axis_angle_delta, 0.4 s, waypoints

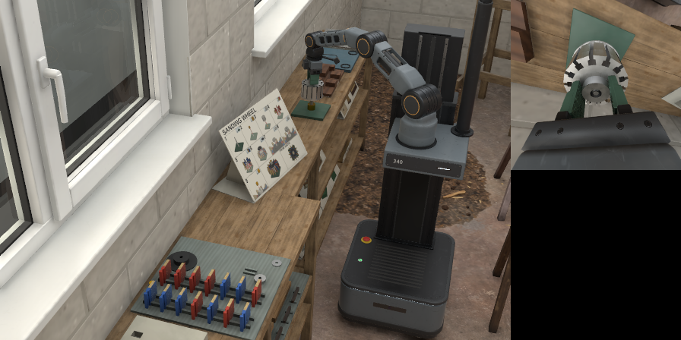R -288 -504 163, 0 -2 -100, 88 47 -1, 39. Base. Camera 2468 127 1437, -81 -26 -53, -31 95 0

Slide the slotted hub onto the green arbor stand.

position: 0.0 0.0 -3.6; rotation: -0.40 0.91 0.10 0.1; gripper: 0.0
base: 0.0 0.0 0.0
